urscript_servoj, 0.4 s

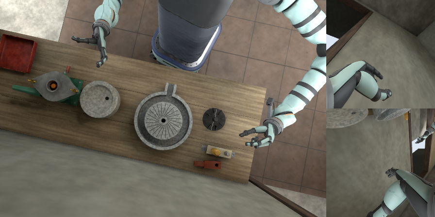R joints 13 17 -6 120 -42 0 -40, 542 -217 267, 79 -35 50, 32 94 15, 81, tips 13 -31 89, 18 110 89, 3 111 91. L joints 16 79 -17 92 41 52 53, 546 401 310, 62 -78 1, -43 -35 -83, 20, tips 13 -17 104, 13 -62 106, 5 -36 62. Torso joints 214. Base. Camera 630 139 1076, -6 -2 -100, -47 88 1
servoj([0.2245, 0.3046, -0.0992, 2.0901, -0.7293, -0.0020, -0.6959]) # right
rq_move(0) # right
set_thumb([0.013, -0.031, 0.089]) # right
set_index([0.018, 0.110, 0.089]) # right
set_middle([0.003, 0.111, 0.091]) # right
servoj([0.2708, 1.3763, -0.2930, 1.6069, 0.7178, 0.9132, 0.9269]) # left
rq_move(193) # left
set_thumb([0.013, -0.017, 0.104]) # left
set_index([0.013, -0.062, 0.106]) # left
set_middle([0.005, -0.036, 0.062]) # left
set_torso([0.214])
set_base([0.000, 0.000, 0.0000])

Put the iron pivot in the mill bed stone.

servoj([0.2747, 0.3837, -0.1666, 2.1077, -0.4208, -0.2569, -0.4463]) # right
set_middle([0.003, 0.110, 0.091]) # right
servoj([0.1734, 1.5235, -0.3036, 1.7104, 1.0054, 0.4832, 0.9926]) # left
rq_move(192) # left
set_index([0.013, -0.062, 0.105]) # left
